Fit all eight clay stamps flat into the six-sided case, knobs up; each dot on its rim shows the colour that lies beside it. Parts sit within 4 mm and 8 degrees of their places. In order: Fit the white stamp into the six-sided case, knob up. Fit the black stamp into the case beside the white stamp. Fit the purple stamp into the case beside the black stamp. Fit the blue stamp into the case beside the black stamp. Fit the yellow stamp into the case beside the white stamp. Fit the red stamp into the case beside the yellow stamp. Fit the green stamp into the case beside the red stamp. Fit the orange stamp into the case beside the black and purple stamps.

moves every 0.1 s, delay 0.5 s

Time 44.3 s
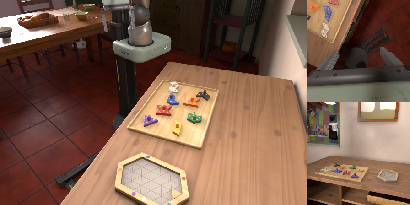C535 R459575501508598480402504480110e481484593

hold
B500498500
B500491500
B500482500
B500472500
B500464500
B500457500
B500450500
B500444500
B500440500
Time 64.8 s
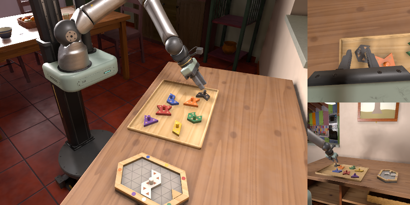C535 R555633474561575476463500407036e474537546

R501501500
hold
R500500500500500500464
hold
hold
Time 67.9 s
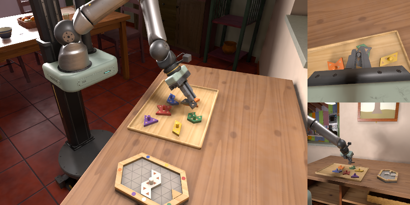C535 R534624432557575467449501414012e478531526

R471500452500506500500
R472500452500507500500
R472500452500506500500
R472500452500506500500
R472500452500506500500
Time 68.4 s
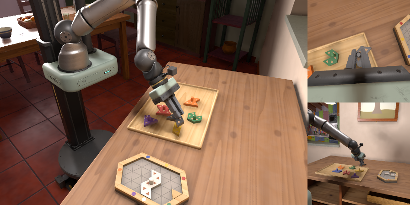C535 R519624406552575460439500421012e482533509

R473500454500506500500
R475503459499505500500
R479508466499503500500
R486513476
R491517485
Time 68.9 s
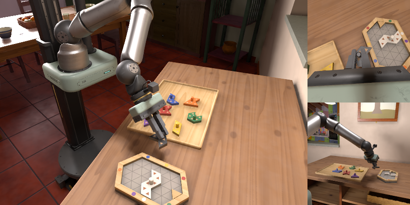C535 R503624379547575454430501428012e483538488

R496518493
R499517498
R500510500
hold
hold
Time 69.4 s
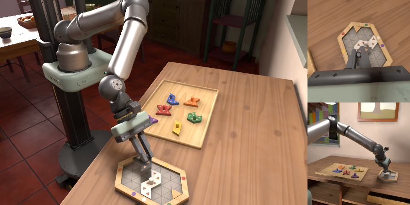C535 R492628361545575451426500433012e480544470

hold
R500501501
R500503501
R500505500
R500505499
R501505499
R502505499
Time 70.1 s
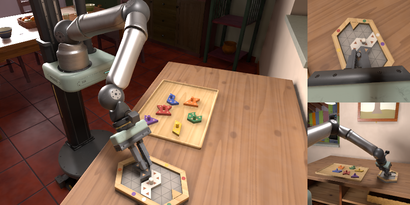C535 R491634359545575451426500433012e481549467

R502504499
R501503500
hold
hold
hold
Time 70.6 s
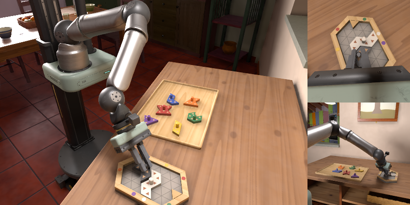C535 R491637359545575451426500433012e481551467

R500500500501500500512
hold
hold
hold
R500496500
R499488500
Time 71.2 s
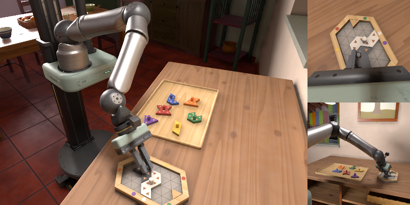C535 R492638359545575451426500433012e481552466

R499482503
R500481506
R500484510500499500500
R499488515500498500500
R500492522500496500512
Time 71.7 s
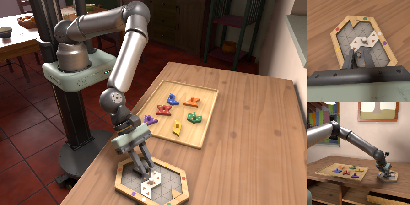C535 R492637359545575452426501433024e481551466

R500495527500494500500
R499498535500492501500
R498499544501490501500
R498500550501489500500
R498500551501489500500
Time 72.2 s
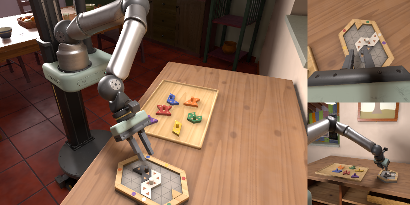C535 R491628365546575453428500431026e481544471

R498501551500489501500
R498501550500489501500
R499502547501489501500
R499503543501490501500
R499505539501491501500
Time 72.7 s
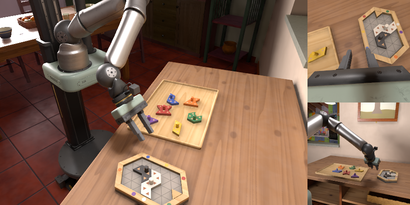C535 R491627388553576461441500420036e481537483

R499508536501492500500
R499510530501494500500
R499510523
R499507515500499500500
hold
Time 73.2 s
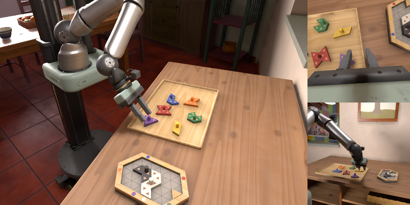C535 R490628414558577473458500409036e480530498

hold
hold
R503506499
R506511498
R507513497
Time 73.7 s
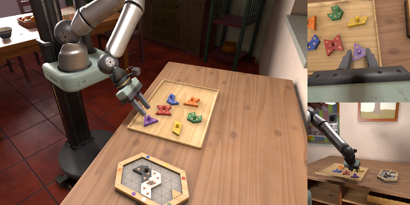C535 R489632427560577477464500407036e481530505

R506512497
R505511498
R504509499
R502505499
hold
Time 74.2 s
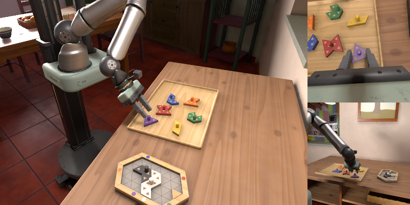C535 R491635426560577477464500407036e482533504

R500500500
R500500500500500500464
hold
R500500500
hold
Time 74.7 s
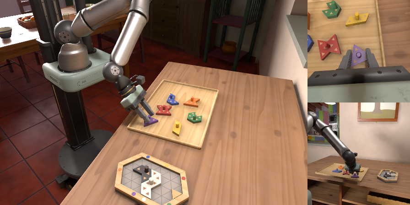C535 R493640425560577477464500407036e485537503

R500499500
R500496500
R500490500
R500481500
R500475500
R500483501
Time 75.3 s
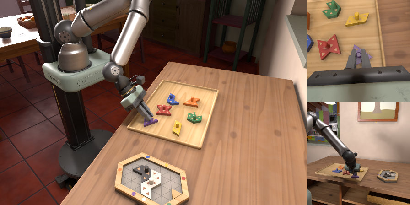C535 R493640425560577477464500407012e485537503

R500494500
hold
hold
R500493498
R499486494
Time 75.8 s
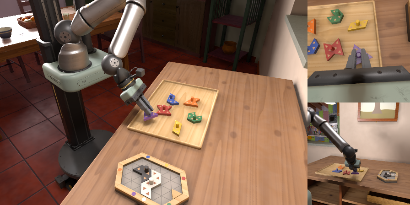C535 R493631425560577477464500407012e481531505

R498485487500502500500
R498488480500505500500
R497492473500509500500
R495496467500513500500
R495498462500516500500
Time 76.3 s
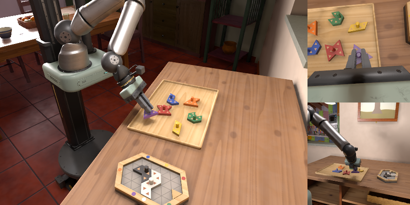C535 R493629424560577477464500407012e480529506

R495499459500518500500
R494500457499519500500
R494500457499519500500
R494500457500518500500
R493500457500518500500
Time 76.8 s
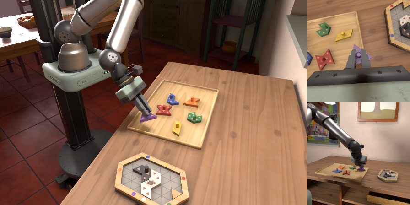C535 R491624410555577468450501414012e478527501

R493500457499519500500
R494499458499519500500
R494499457500519500500
R493500458500518500500
R494501461500517500500
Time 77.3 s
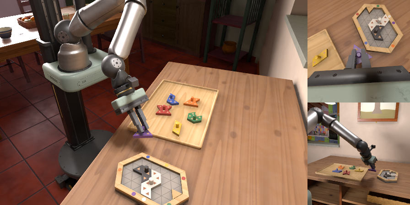C535 R488624386541577451423501436012e480532492

R495501465500515500500
R496505470499511500500
R497508476499507500500
R498512483500504499500
R498516489
